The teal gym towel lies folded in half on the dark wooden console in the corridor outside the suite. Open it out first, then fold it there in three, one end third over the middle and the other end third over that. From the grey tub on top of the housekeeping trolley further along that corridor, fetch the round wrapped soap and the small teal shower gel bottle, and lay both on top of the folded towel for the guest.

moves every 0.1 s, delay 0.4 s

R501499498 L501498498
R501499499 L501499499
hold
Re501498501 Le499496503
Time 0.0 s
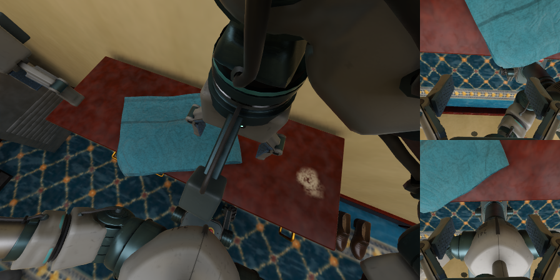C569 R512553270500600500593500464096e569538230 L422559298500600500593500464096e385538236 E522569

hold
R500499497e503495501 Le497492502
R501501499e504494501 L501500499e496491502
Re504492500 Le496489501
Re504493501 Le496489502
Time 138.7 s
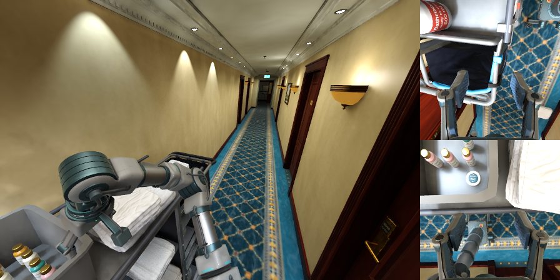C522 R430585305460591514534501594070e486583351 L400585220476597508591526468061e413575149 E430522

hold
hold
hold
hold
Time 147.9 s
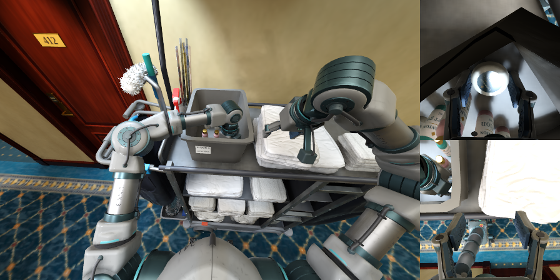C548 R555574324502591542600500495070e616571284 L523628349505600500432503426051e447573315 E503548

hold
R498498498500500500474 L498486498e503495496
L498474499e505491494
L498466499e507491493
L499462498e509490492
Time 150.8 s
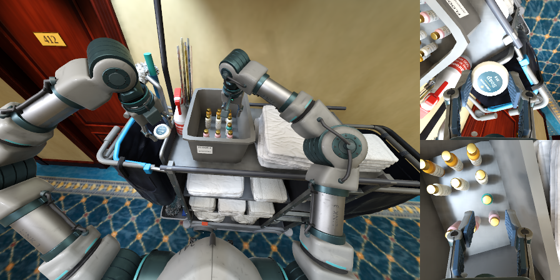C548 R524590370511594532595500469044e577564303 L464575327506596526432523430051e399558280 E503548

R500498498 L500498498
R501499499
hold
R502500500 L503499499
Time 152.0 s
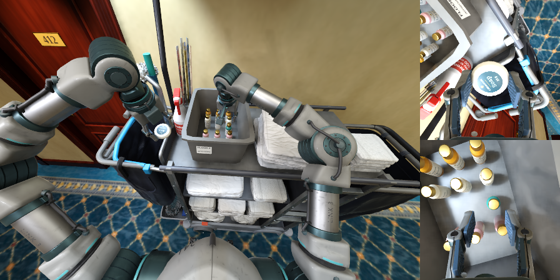C549 R522597372511594532595500469044e575567305 L464575328506596526432523430051e398558280 E503548

R504525503
R502523499
R501520498
R501517498
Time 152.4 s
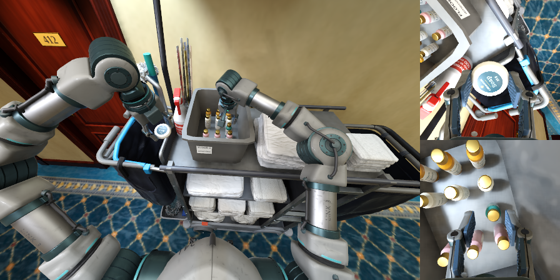C549 R524604376511594532595499469044e577571307 L464575328506596526432523430051e398558280 E503548

R501509498
hold
hold
hold
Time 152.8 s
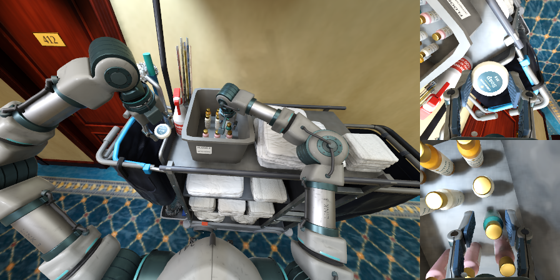C549 R524616378511594533595499469044e580576309 L464575327506596526432523430051e398558280 E503548

hold
hold
R501498498
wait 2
R503498497
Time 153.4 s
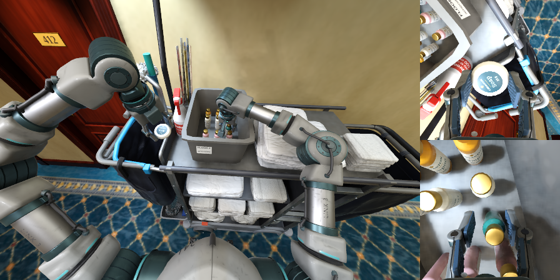C549 R524618377511594532595500469044e580577310 L464575328506596526432523430051e398558280 E503548

R505498497
hold
R503499498
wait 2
R501498498500500500480
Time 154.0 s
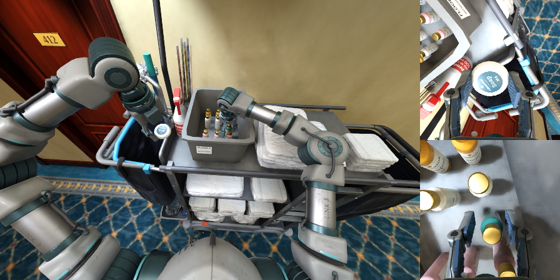C549 R525618377511594532595500469044e581576309 L464575328506596526432523430051e398558280 E503548

hold
hold
hold
hold
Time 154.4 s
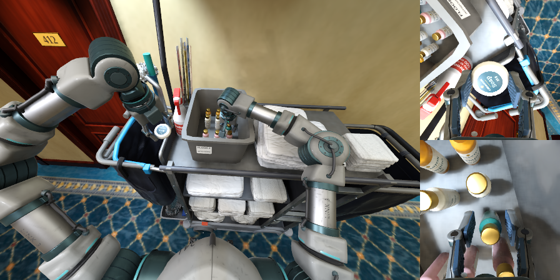C549 R525618377511594532595499469044e581577309 L464575328506596526432523430051e398558280 E503548

R501499498500500501493
R501499498500500501504
R501499499500500500500
hold
hold
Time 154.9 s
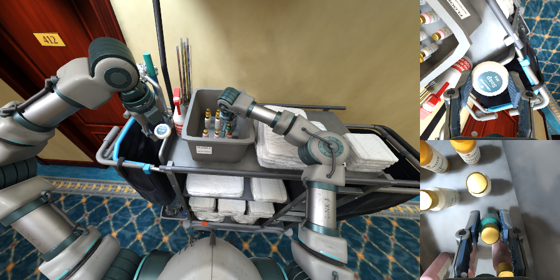C549 R525618377511594532595499469028e581576309 L464575328506596526432523430051e398558280 E503548

R502499498
hold
hold
hold
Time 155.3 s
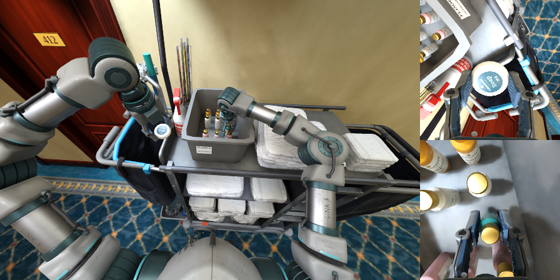C549 R525618377511594532595500469028e581577309 L464575328506596526432523430051e398558280 E503548

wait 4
R502487499
R502474499e491489496
R501465498
R500460498
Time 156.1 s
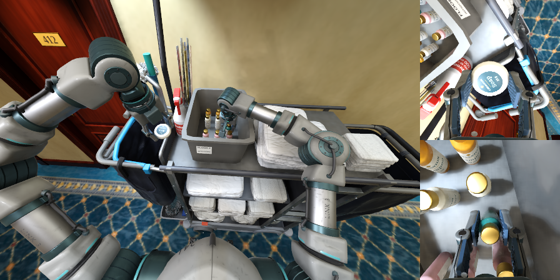C549 R525618377511594532595500469028e582577309 L464575328506596526432523430051e398558280 E503548

R500454498
R501451498
R502450498
R502450498
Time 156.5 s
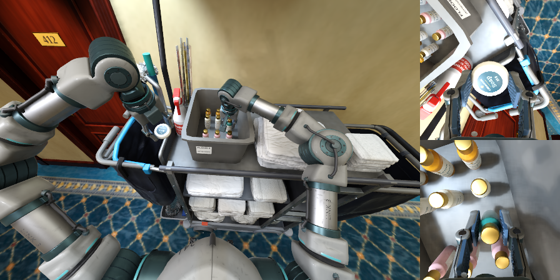C549 R525609377511594532595500469028e579572307 L464575327506596526432523430051e398558280 E503548

R502453495
R504458490
R509470478
R514484465
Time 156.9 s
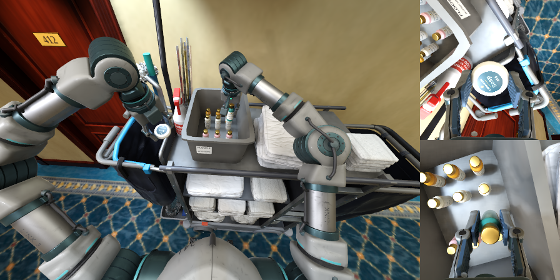C549 R525588377510594532595500469028e571566304 L464575327506596526432523430051e398558280 E503548

R518492456e542485480
R520496452e542484474
R520498450e538485471
R519499450e533487470
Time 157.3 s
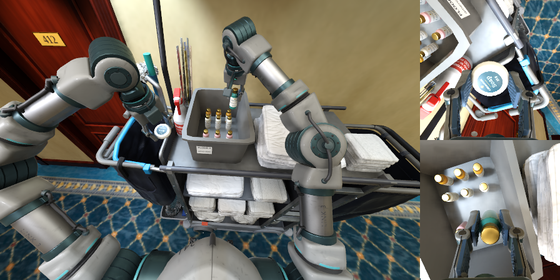C549 R527571372511594532595500469028e565560300 L464575327506596526432523430051e399558280 E503548

R517499451e531492473
R517498451499501500500e530497476 L500499499
R517498452e528499477
R516498455e525501478
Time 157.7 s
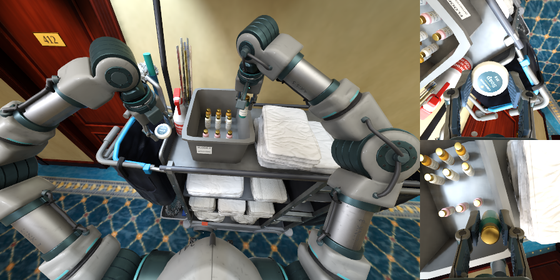C549 R534569353511594534595500470028e584552289 L464575328506596526432523430051e398558280 E503548

R510499471
hold
R500500499
hold
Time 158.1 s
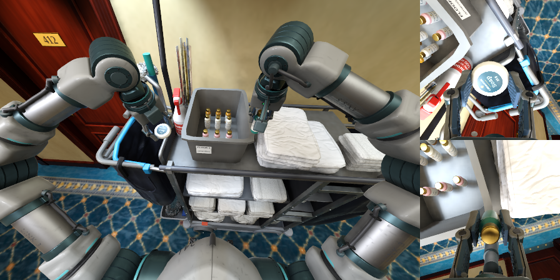C548 R541568332511593534595500469028e598550276 L464575328506596526432523430051e398558280 E503548

hold
hold
R499498496
hold
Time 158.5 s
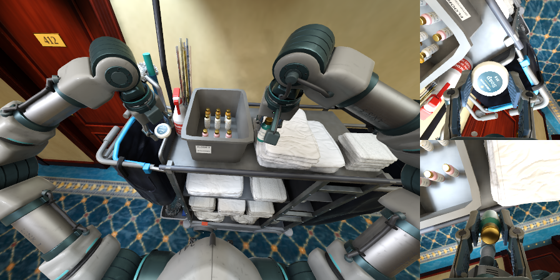C548 R544568326511594533595500469028e601550274 L464575328506596526432523430051e398558281 E503548

hold
hold
E501499
E515495
